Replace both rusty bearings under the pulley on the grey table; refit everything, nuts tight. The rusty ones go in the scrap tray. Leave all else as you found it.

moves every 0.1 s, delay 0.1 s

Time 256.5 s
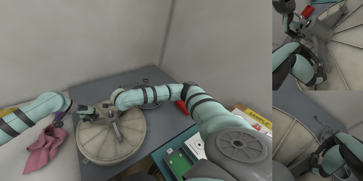C543 R489623347500600501508499600004t514526591i515549593m506536562e562576332 L449623325500600500410500457004t514474591i515450593m505463562e394575252 E470538

R500499499499463500500t501508497i502493495m500500497 L499499498500463501500t501492496i502507494m500500497
R500498499500447500500m500500497 L499498497500448500500i502508496
R499498499501443500500t501509497i502491496m500500497 L499498497500444500500t501492497i502510495m500500497e496501494
R499499499501444500500i501491496m500500497 L500499497501444500500i501510495
R500499499500445500500 L500499497501445500500m500500497
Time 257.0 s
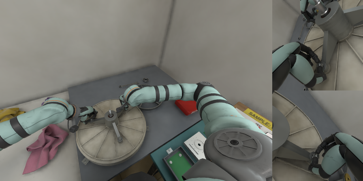C543 R488623347501600499443501582003t514527590i517549591m506536559e576573329 L448623325499600499457498410003t514472589i517451592m505463559e390573248 E470538

R500499499499446500500m500500497 L500499497501446500500
R499499500500446501500 L500499498501446501500m500500497
R499499500500446502500t501506497i501493496 L500499497500446501500t501495498i501507496
R499499499500445501500t500502499i500498499m500500501 L500499497500445501500t500498499i500502499m500500501e536501528
R498498499500446501500t499500500i500501500 L501499498500447501500t499500500i500499500
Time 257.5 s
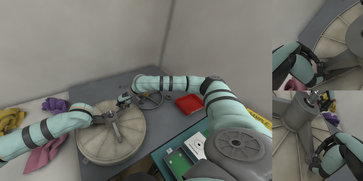C543 R488623347501600500400501493003t515527590i516549592m506536555e579566330 L448623324500600499557499418003t515472590i515451592m505463555e402579258 E470538

R498498499499466501500t499499500i500501500 L501498498501467501500t499501500i500498500
R499498499499488501500t499498500i500502500m500500501 Lt500502500i500498500
Rt499497500i500502500 L499498498500498501500t500503501i500498500
Rt499495501i500504500 Lt500505500i500496500
Rt500497500 Li500497500
